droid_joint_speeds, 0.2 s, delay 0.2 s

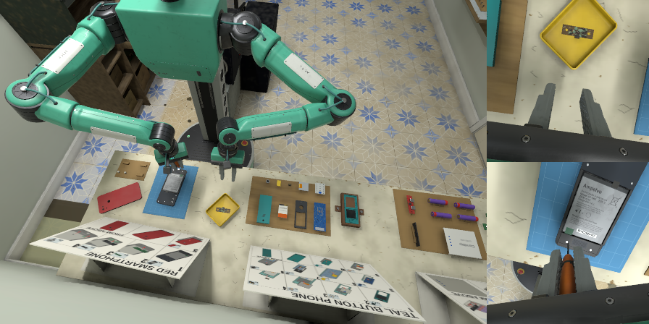R joints 92 13 -110 107 -94 71 68, 458 32 890, -1 0 -100, 44 -90 0, 15. L joints 62 59 -77 130 -126 84 70, 489 242 918, 33 0 -94, -1 -100 0, 31. Torso joints 658. Base. Camera 868 373 1751, -47 -9 -88, -15 99 -2

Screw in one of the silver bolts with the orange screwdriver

[0.01, -0.03, -0.02, -0.01, 0.02, 0.00, -2.21, 1.00, 0.00, 0.00, 0.00, 0.00, 0.00, 0.00, 0.00, 0.72, 0.000, 0.000, 0.000, 0.00]
